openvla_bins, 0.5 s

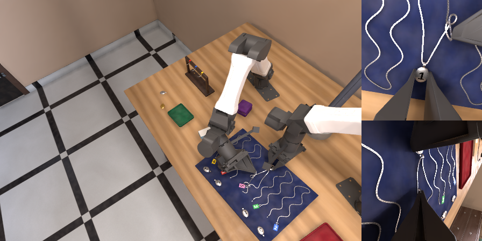R 258 175 869, 55 83 4, 23 -10 -97, 1. L 328 165 871, 4 65 76, -57 -61 55, 18. Camera 1682, -15 -54 -83

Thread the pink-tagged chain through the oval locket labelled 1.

128 128 128 128 128 128 58 129 128 128 128 128 128 112
